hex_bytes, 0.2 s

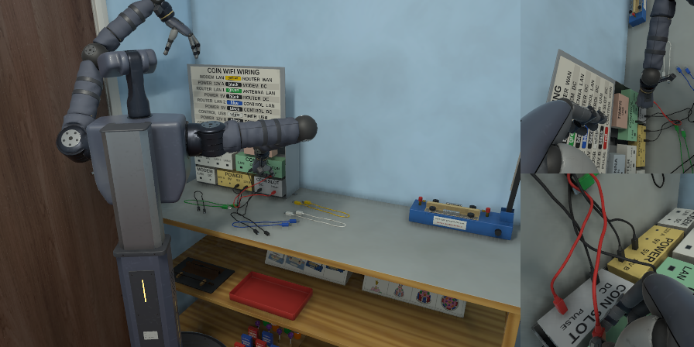R 22 704 1875, 61 64 47, -79 42 45, 0, tips 18 36 124, 16 57 125, 6 45 63, -10 43 56, -22 42 51. L -313 148 1767, -17 97 15, -98 -15 -15, 96, tips 15 12 123, 21 -106 124, 4 -106 125, -13 -107 122, -28 -104 102. Base. Camera 1599, -1 35 94, 100 3 0

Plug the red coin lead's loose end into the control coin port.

8097CC811800800800FFF80F8447D881A7BE7D9800800800800800800800800800800800800800800800000800800800800800800800800800800800800800800800800800800
